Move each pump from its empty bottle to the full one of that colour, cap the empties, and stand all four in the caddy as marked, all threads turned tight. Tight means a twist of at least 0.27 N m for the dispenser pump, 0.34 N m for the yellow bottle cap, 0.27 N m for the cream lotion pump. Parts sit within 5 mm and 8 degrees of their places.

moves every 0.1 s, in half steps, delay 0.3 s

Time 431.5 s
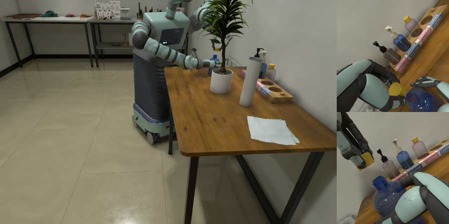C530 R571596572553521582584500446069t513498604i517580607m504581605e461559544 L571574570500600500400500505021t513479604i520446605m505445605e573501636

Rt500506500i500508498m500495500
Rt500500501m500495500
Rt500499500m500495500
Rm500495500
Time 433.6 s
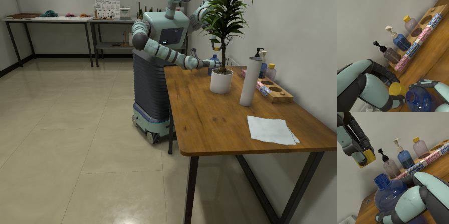C530 R571596572553521582584499446047t515510604i519574608m504568605e461561544 L571574570500600500400500505021t512479604i520446605m505445605e573502635

L498514499
L502510501
L502508501
L501508503
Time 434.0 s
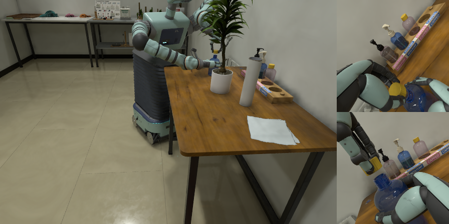C530 R571596572553521582584499446047t515510604i519573608m505568605e461561544 L569578569500600500400500505021t512479604i520446605m505445605e572504633

L501508503
L502508501
L502510501
L502508501
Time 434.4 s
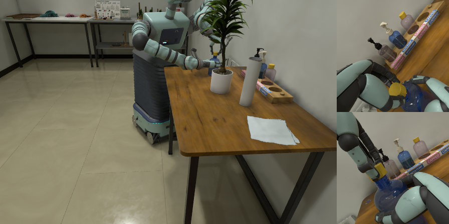C530 R571596572553521582584499446047t515510604i519573608m505568605e461561544 L569580569500600500400500505021t512479604i520446605m505445605e573505633

hold
hold
L502502501499544502500t502479493i498511497m501509497
L502502501499590502500t502481494i498510497
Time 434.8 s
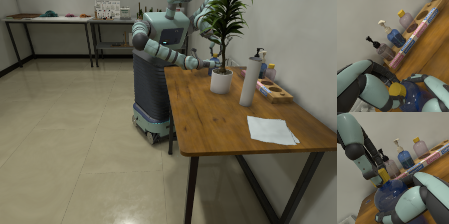C530 R571596572553521582584499446047t515510604i519573608m505568605e461561544 L569582569500600500400500505021t512479604i520446605m505445605e573505632

L503502503500604500500t502482494m501508497
L502502501500606500500t502482495i499509498m500508497
L502502501499608502500t502482495
L503502503499606502500t502483495
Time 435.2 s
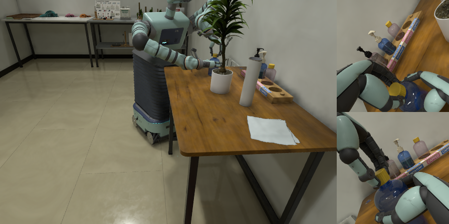C530 R571596572553521582584499446047t515510604i519573608m505568605e461561544 L569583569500600500412500547021t512479604i519446605m506445605e587508639

L504502502499606502500
L502502501499606502500
L504502502499606502500m499507498
L504502502499606502500
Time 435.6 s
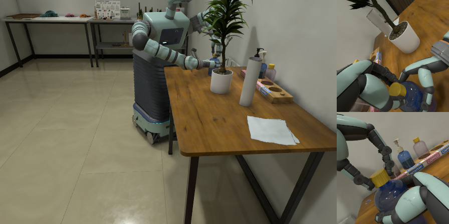C530 R571596572553521582584499446047t515510604i519573608m505568605e461561544 L569583569500600501473499596022t513479604i520445606m506444605e607521652

L504502500499606502500
L503502499499606502500
L503502499499606502500
L502502501499600502500t500488497i499507498m500505498
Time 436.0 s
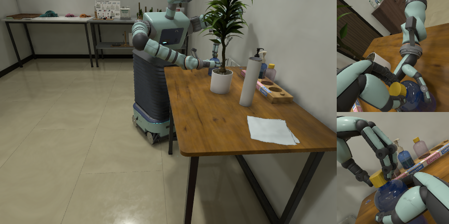C530 R571596572553521582584499446047t515510604i519573608m505568605e461561544 L569583569501600501551499586022t513479604i520445606m506444606e613535653

L500502500500560500500t500496499i500503499m500502499
Lt500501500i500499500m500499500
L502500501502496501500t500501500
L504500502500482500500t499501500i499498500m500498500
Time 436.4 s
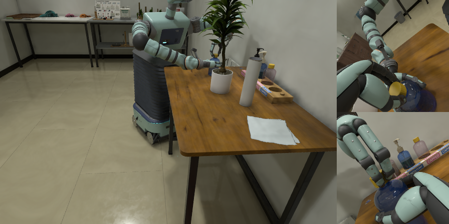C530 R571596572553521582584499446047t515510604i519573608m505568605e461561544 L569583569499600500596501529022t514479604i520445606m505444605e610545643

L502500501500450500500t499502500i500498500m500498500
L502500501500418500500t499506500i500493500m500494500
L502496501500406500500i500492499m500494500
L499494502500404500500t499502500i500495499
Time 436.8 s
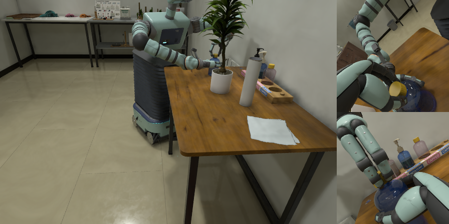C530 R571596572553521582584499446047t515510604i519573608m505568605e461561544 L569583569500600500593500537026t514481604i520442606m505442606e612544646

L497496501500404500500i500499499
L497496501497404501500i500501500e479432504
L499496502498404499500
L499494502498404499500
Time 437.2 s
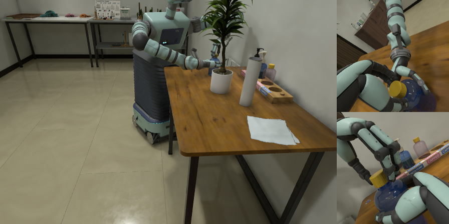C530 R571596572553521582584499446047t515510604i519573608m505568605e461561544 L570583569500600501546499589037t513485604i520435605m505436606e613532655

L501496498498404499500
L501496498501402498500e433444448
L500496500501402498500
L500494500499402497500t500497500i500503500m500503500
